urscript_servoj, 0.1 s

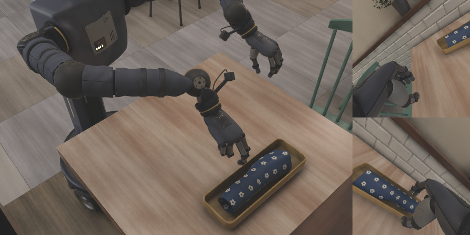R joints 109 21 -114 70 -108 61 -109, 733 -145 899, 11 -2 -99, 96 -24 11, 62, tips 15 9 124, 23 85 126, 6 85 125, -10 40 66, -21 39 60. L joints 95 48 -89 99 56 -66 58, 649 214 896, 17 0 -99, -99 0 -17, 31, tips 15 -24 125, 21 -69 125, 4 -69 125, -13 -70 121, -28 -72 109. Torso joints 527. Base. Camera 1022 -736 1730, -43 53 -73, 81 59 -5
servoj([1.9047, 0.3657, -1.9950, 1.2157, -1.8899, 1.0627, -1.8956]) # right
rq_move(91) # right
set_thumb([0.015, 0.009, 0.124]) # right
set_index([0.023, 0.085, 0.126]) # right
set_middle([0.006, 0.085, 0.125]) # right
set_ring([-0.010, 0.040, 0.066]) # right
set_little([-0.021, 0.039, 0.060]) # right
servoj([1.6546, 0.8403, -1.5515, 1.7303, 0.9701, -1.1510, 1.0122]) # left
rq_move(174) # left
set_thumb([0.015, -0.024, 0.125]) # left
set_index([0.021, -0.069, 0.125]) # left
set_middle([0.004, -0.069, 0.125]) # left
set_ring([-0.013, -0.070, 0.121]) # left
set_little([-0.028, -0.072, 0.109]) # left
set_torso([0.527])
set_base([0.000, 0.000, 0.0000])

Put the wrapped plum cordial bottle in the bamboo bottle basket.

servoj([1.9952, 0.4626, -2.0112, 1.4385, -1.8957, 1.1250, -1.8047]) # right
set_ring([-0.010, 0.040, 0.067]) # right
set_little([-0.022, 0.039, 0.059]) # right
servoj([1.6561, 0.8397, -1.5511, 1.7303, 0.9706, -1.1531, 1.0120]) # left
rq_move(173) # left
set_thumb([0.015, -0.023, 0.125]) # left
set_base([0.000, 0.000, 0.0002])
